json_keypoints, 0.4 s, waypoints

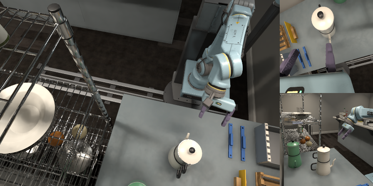R 525 -90 296, 62 -10 -77, -17 -99 -1, 71. Camera 799 -265 918, -44 -10 -89, -23 97 0
{"arm": {"points": [450.4, -77.6, 389.4, 533.0, -44.7, 296.8, 517.6, -134.8, 296.1]}}

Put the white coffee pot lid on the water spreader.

{"done": true}
